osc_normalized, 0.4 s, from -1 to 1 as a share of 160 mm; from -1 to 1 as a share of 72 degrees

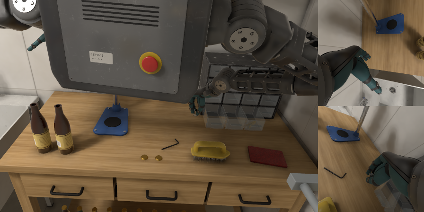R 358 -194 1049, 0 1 -100, 74 68 0, 9, tips 16 34 124, 24 55 125, 6 60 126, -10 42 56. L 379 494 1226, -31 49 -82, -63 54 56, 96, tips 15 12 123, 21 -106 124, 4 -106 125, -13 -107 122. Base. Camera -546 -141 1620, 84 10 -53, 16 -99 6

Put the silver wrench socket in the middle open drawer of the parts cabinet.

[0.189, -0.541, -0.001, -0.004, -0.003, -0.018, 1.00, 0.000, 0.000, 0.000, 0.000, 0.000, 0.000, 0.000, 0.000, 0.000, 0.000, 0.000, 0.000, 0.000, 0.000, 0.000, 0.000, 0.000, 0.000, -1.00, 0.000, 0.000, 0.000, 0.000, 0.000, 0.000, 0.000, 0.000, 0.000, 0.000, 0.000, 0.000, 0.000, 0.000, 0.000]
